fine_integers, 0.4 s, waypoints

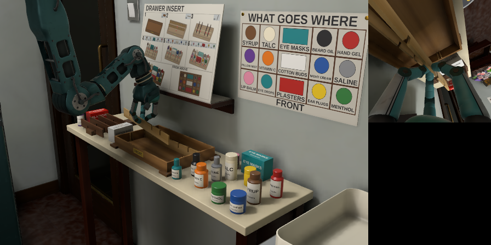R 393 148 918, -3 37 -93, -66 69 30, 0, tips 0 -6 151, 11 6 152, -6 3 152. Base. Camera -54 -1131 1335, 41 86 -31, 90 -44 -1
39305,14777,91773,-10590,27991,5497,29,0,-620,15103,1096,633,15188,-561,324,15155,0,0,0

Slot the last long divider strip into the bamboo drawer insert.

39557,6637,90917,-11199,28407,4792,1670,0,1217,13953,-1491,-802,13341,1865,-1034,13244,-8,0,0
